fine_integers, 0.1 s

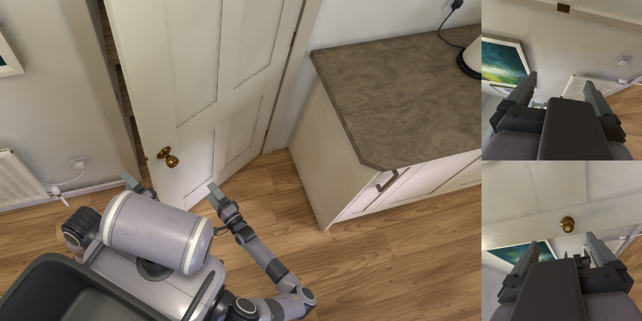R 419 43 833, 40 91 2, 0 2 -100, 94. L 304 342 801, 26 97 1, -1 1 -100, 94. Camera -87 -218 2166, 45 15 -88, 48 -87 9
41895,4305,83345,-15282,3299,-3197,9400,30446,34187,80102,-15514,2101,-1999,9386

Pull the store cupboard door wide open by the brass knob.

42082,8388,82954,-15409,3020,-2940,9400,27607,38419,79505,-15543,2069,-1916,9386
